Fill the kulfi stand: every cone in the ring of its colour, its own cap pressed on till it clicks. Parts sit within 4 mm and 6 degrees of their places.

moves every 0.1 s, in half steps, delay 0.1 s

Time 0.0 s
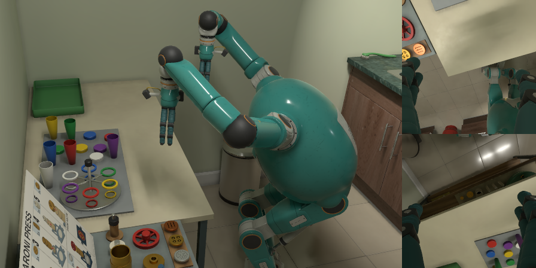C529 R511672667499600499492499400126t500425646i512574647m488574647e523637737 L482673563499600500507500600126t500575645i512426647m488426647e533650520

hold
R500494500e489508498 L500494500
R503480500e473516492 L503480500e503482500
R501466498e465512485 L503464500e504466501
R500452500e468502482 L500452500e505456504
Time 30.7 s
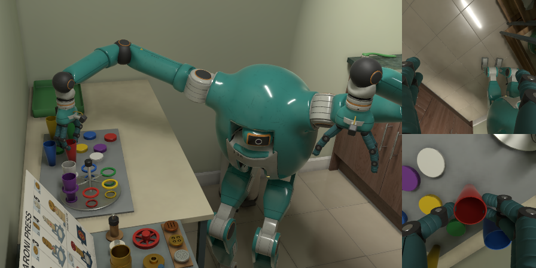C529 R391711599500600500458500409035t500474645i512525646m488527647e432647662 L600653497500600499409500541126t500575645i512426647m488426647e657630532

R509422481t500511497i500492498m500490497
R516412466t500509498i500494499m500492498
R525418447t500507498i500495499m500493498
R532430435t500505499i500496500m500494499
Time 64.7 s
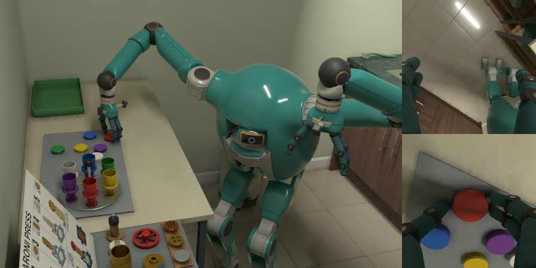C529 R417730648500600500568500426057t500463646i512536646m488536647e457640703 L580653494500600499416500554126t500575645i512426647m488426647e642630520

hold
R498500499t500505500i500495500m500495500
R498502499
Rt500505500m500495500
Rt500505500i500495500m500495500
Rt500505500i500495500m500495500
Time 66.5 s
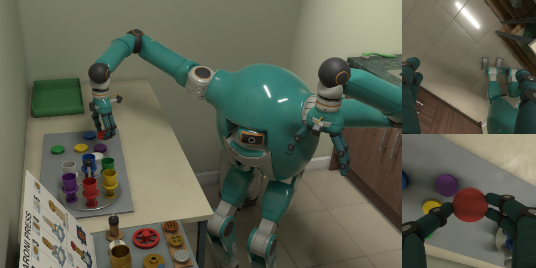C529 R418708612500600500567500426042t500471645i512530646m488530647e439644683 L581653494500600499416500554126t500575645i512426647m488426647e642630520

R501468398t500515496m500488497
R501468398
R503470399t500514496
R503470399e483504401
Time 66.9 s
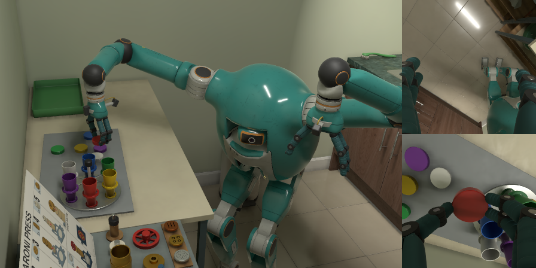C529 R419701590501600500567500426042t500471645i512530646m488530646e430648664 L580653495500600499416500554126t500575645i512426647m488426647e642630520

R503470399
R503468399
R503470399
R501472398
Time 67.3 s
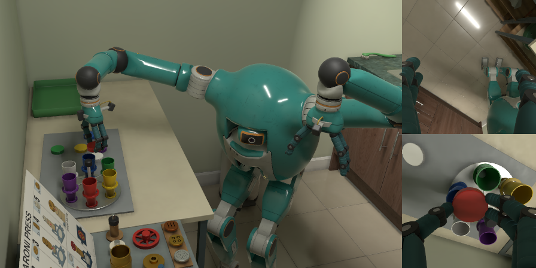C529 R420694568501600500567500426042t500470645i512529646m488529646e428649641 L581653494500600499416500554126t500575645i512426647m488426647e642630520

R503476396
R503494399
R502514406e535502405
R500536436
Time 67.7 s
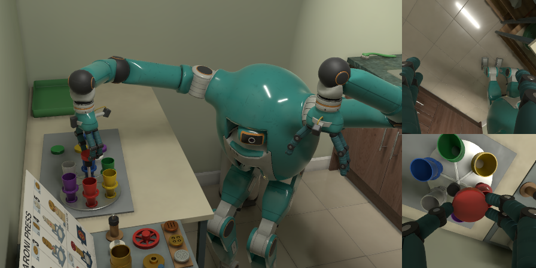C529 R421690546501600500567500426042t500470645i512529646m488529646e433649618 L581653494500600499416500554126t500575645i512426647m488426647e642630520

R499548470
R498538493
R500516497
R500504500
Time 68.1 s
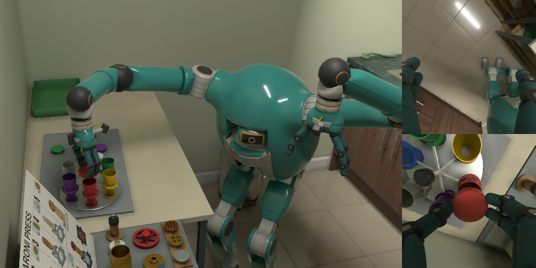C529 R421698538500600500567500426042t500470645i512529646m488529646e436652610 L580653494500600499416500554126t500575645i512426647m488426647e642630520

hold
hold
R500500500
R502502501
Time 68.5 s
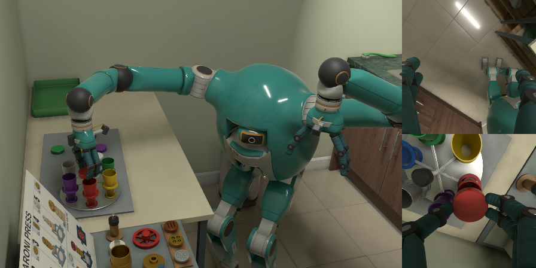C529 R421698538500600500567500426042t500470645i512529646m488529646e436652610 L580653494500600499416500554126t500575645i512426647m488426647e642630520

R505512504
R508524507
R506528505
R500524503
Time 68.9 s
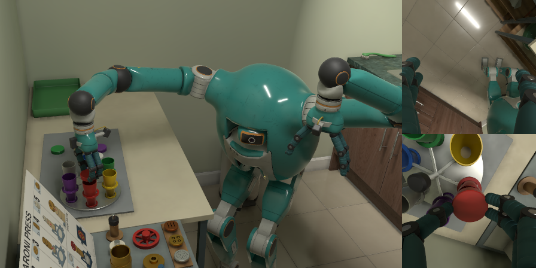C529 R422701538500600500567500426042t500470645i512529646m488529646e435653611 L580653494500600499416500554126t500575645i512426647m488426647e642630520

R500518500
R500512500
R500510500
R500510500
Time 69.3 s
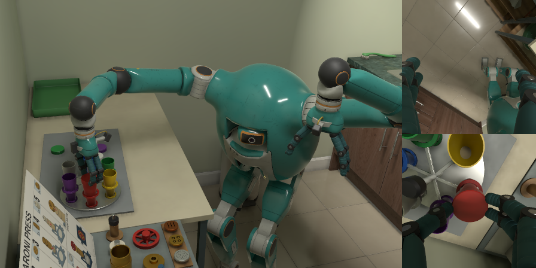C529 R422705539500600500567500426042t500470645i512529646m488529646e434655612 L581653494500600499416500554126t500575645i512426647m488426647e642630520

R500508500
R500506500
hold
hold
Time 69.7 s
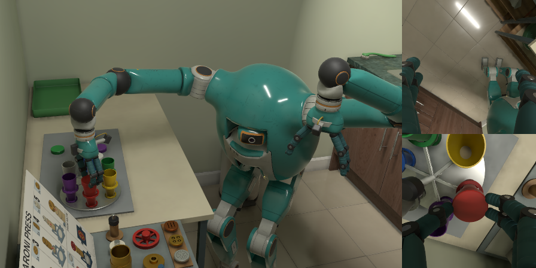C529 R422707539500600500567500426042t500470645i512529646m488529646e434656612 L581653494500600499416500554126t500575645i512426647m488426647e642630520

hold
R500502500t500507499i500494499m500494499
R500506500t500501500i500499500m500499500
R500506500t500499500i500502500m500502500
Rt500498500i500503500m500503500
R500502500t500497500i500504500m500504500
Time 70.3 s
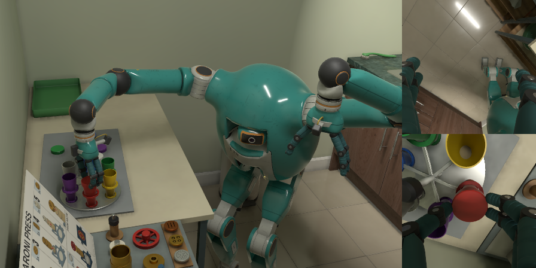C529 R422707539500600500567500426045t500469646i512530647m488530647e434657612 L580653494500600499416500554126t500575645i512426647m488426647e642630520

R500496500t500494500i500506500m500506500
R500468500t500494500
R499436504i500503500m500503500
R493416523t500498500e501460517
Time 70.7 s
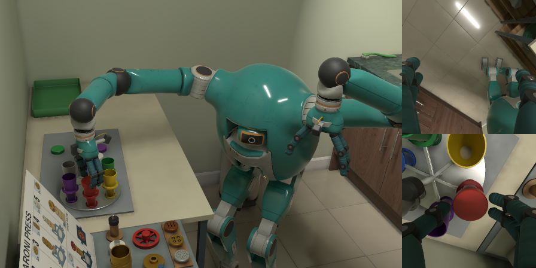C529 R422705539500600500567500426055t500464646i512536646m488536647e434656612 L580653494500600499416500554126t500575645i512426647m488426647e642630520

R485416548e494454537
R473446577
R467486596
R465514605
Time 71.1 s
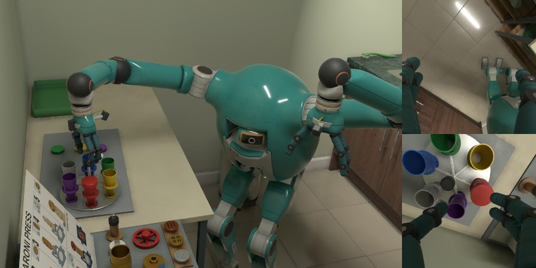C529 R419690548500600500567500426057t500462646i512537646m488537647e432648620 L581653494500600500416500554126t500575645i512426647m488426647e642630520

R466530603
R467534601
R468536604
R467536601
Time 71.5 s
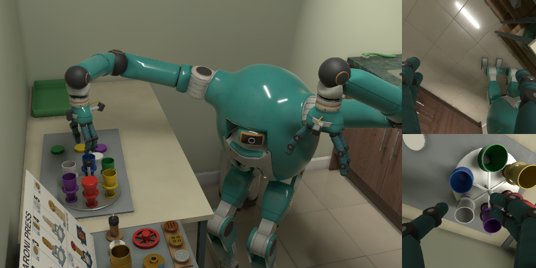C529 R411695570500600500567500426057t500462646i512537646m488537647e428650642 L580653494499600499416500554126t500575645i512426647m488426647e642630520

R466538603
R467536601
R467536601
R467536601
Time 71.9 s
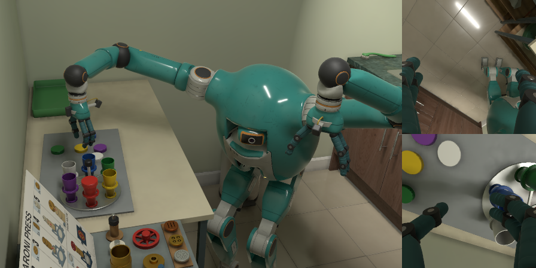C529 R404702592500600500567500426057t500462646i512537646m488537647e430649662 L580653495499600499416500554126t500575645i512426647m488426647e642630520

R467538601
R467542599
R470548593
R478554568
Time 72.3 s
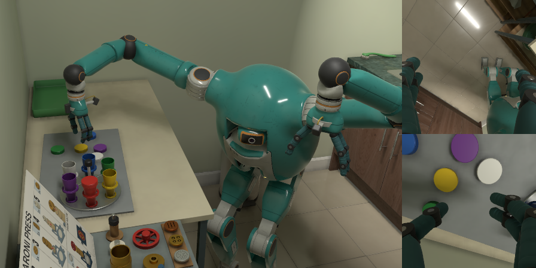C529 R397711614500600500567500426057t500462646i512537646m488537647e435646677 L581653495499600499416500554126t500575645i512426647m488426647e642630520

R486554541
R494534516
R499514504
hold
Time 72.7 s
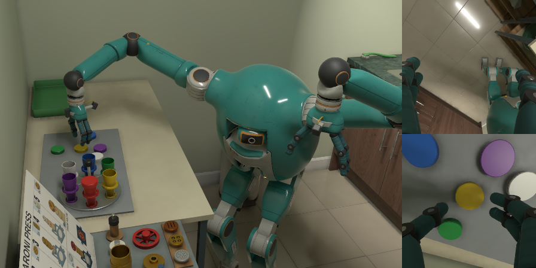C529 R393721624500600500568500426057t500462646i512537646m488537647e438645681 L580653494500600499416500554126t500575645i512426647m488426647e642630520

hold
R500500500
hold
R500504500
R500518500
R500532500
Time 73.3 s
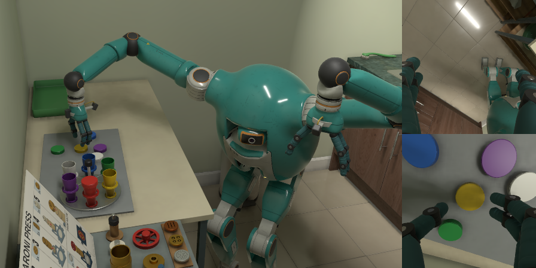C529 R393722624500600500568500426057t500462646i512537646m488537647e438645681 L581653494500600499416500554126t500575645i512426647m488426647e642630520

R500538500
R500532500
R500518500
hold
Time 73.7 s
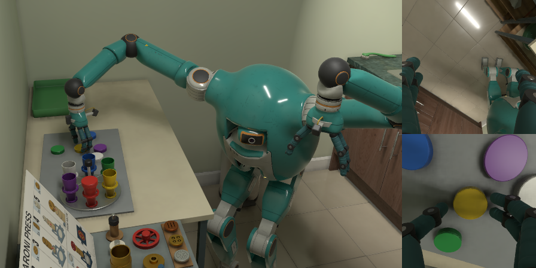C529 R393729624500600500568500426057t500462646i512537646m488537647e437646680 L580653494500600499416500554126t500575645i512426647m488426647e642630520

hold
hold
R502502501t500505500i500495500m500495500
hold
R502502501t500505500i500495500m500495500
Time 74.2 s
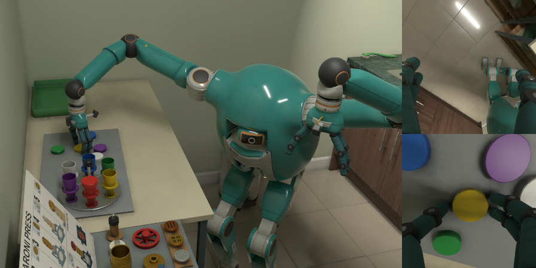C529 R393730624500600500568500426054t500464646i512535647m488535647e437646680 L580653494500600499416500554126t500575645i512426647m488426647e642630520

Rt500505500i500495500m500495500
Rt500505500i500495500m500495500
R500496500t500509498i500493499m500493499
R501472496500498500500t500521493i500485496m500484496
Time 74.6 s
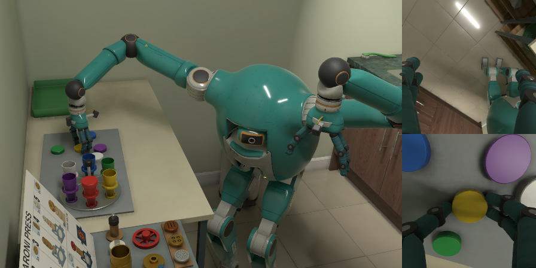C529 R393730624500600500568500426045t500468646i512530647m488531647e437646680 L580653494500600499416500554126t500575645i512426647m488426647e642630520

R505446488t500528489i500480494m500478493
R515430471500498500500t500524492i500483495m500480494
R526428449500498500500t500522493
R536438431t500520494i500485496m500481495
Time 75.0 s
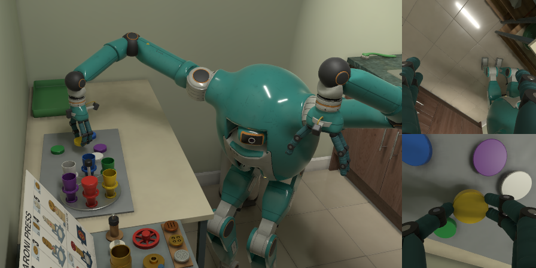C529 R396718620500600500569500427041t500471645i512528646m488530647e437645681 L581653495500600499416500554126t500575645i512426647m488426647e642630520

R543450421500498500500t500519495m500482496
R545460415500496500500t500518495i500486497m500483496
R545466415i500487497
R546468413500498500500t500518495i500488497m500484496e477506438
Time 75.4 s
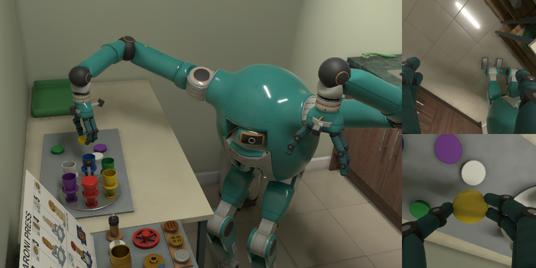C529 R405708603500600500570500429042t500470645i512528646m488530647e434647674 L581653495500600499416500554126t500575645i512426647m488426647e642630520

R546468413500498500500t500517495
R546466413500496500500m500485496
R545472415t500516496i500489498
R544468413498498499500
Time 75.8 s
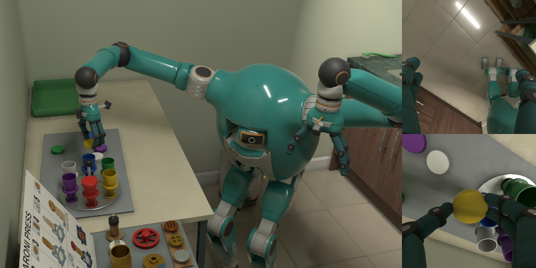C529 R415701585500600500571500430042t500470645i512528646m488530647e429649660 L581653494500600499416500554126t500575645i512426647m488426647e642630520

R546468413498496499500
R546468413
R546474413500498500500e507490410
R546482413500498500500t500516496m500486497
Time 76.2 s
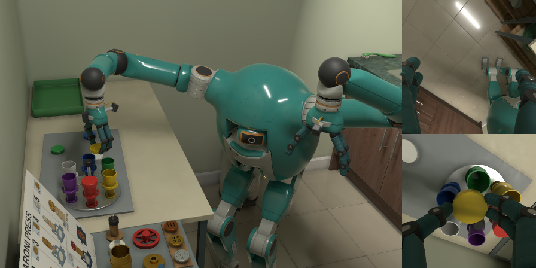C529 R425694566500600500573500431042t500470645i512528646m488530647e428650642 L580653494500600499416500554126t500575645i512426647m488426647e642630520

R545496417500496500500
R533520441
R516538469t500515496i500490498
R504532490
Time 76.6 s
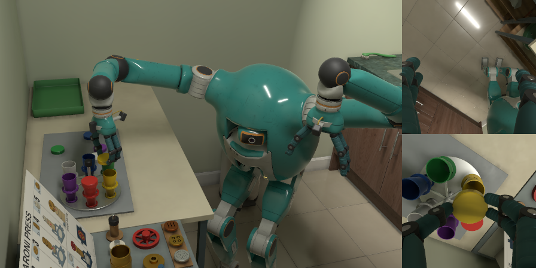C529 R433695551501600501574500433042t500470645i512528646m488530647e430649625 L581653494500600499416500554126t500575645i512426647m488426647e642630520

R500516497
hold
hold
hold
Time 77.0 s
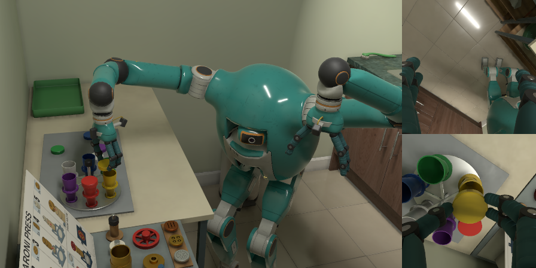C529 R434698550500600500574500433042t500470645i512528646m488530647e430651624 L581653494500600499416500554126t500575645i512426647m488426647e642630520

R509512505
R516524509
R513526506
R504522501
